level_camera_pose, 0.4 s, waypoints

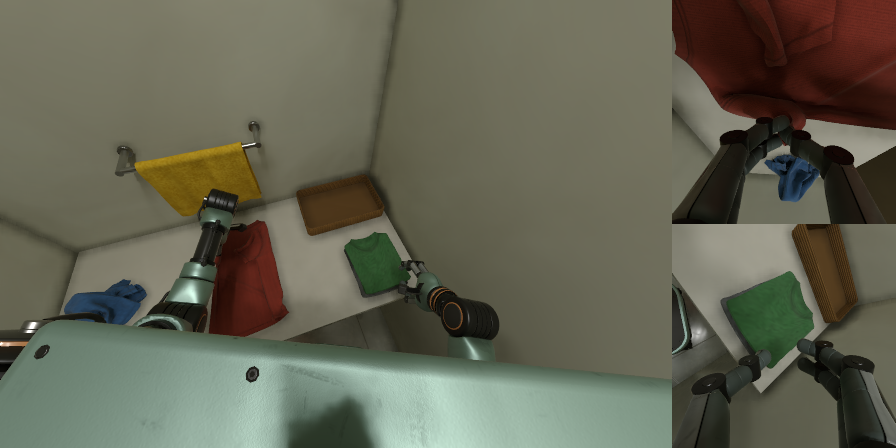R 197 618 222, -19 76 61, 15 -60 79, 28, tips 0 -23 145, 12 22 146, -12 22 146. L -415 696 344, -44 88 -17, 38 0 -93, 0, tips 0 4 144, 12 -2 147, -12 -8 147. Base. Head 5 57. Camera 790, 0 84 54, 100 0 0
R549654305481576561515440579028t500500500i500500500m500500500 L396674336456588483538500407000t500500500i500500500m500500500 B500500500 E500500

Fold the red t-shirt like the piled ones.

R549654305480576561515440579028 L405677339439577482530501404000t500473481i500524485m500525487
